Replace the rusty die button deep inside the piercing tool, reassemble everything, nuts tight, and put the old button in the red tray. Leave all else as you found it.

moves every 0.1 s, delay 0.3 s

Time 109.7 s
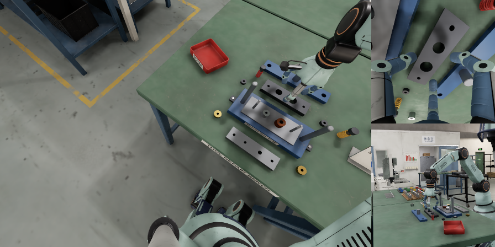C569 R595623326502600502562497578066t500459647i535521646m465520646e566525252

R480500459t500503500i497498500m503498500
R483500465498500501500t500510497i490494496m510494496
R487500472498500502500t500518494i480488491m520489491
R493500485t500503499i495497499m505497499
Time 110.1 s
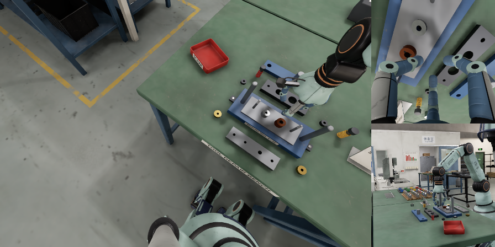C569 R586621308501600501562499579039t500472646i524514645m477513645e560515238

Rt500492503i507504504m492505504
Rm486508506
hold
R500502500i504502501
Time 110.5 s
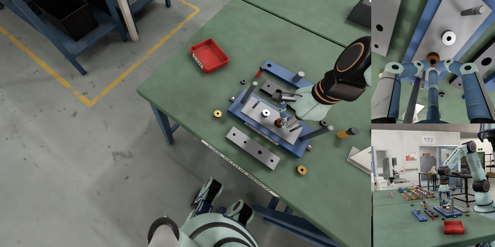C569 R581621298500600500562501579020t500479644i515509643m485508643e557511229

R500508500
R500515500
R500514500
R500510500
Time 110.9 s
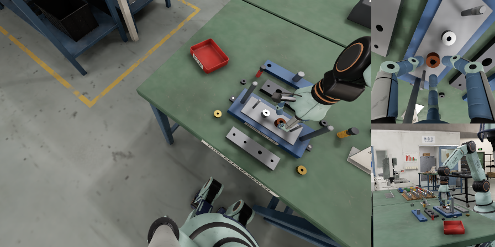C569 R581622298499600499562501579039t500472647i524514647m476514646e557511230

hold
R500501500
Rt500506500i495497500m504498500
hold
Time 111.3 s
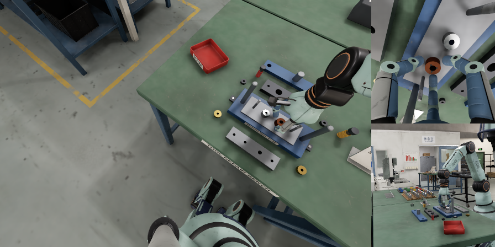C569 R581627298499600499562501579040t500472647i524514647m476514646e558512232

Rt500506500
Rt500505500i495497500m504498500
Rm504498500
Rt500501499i499500499m501499500
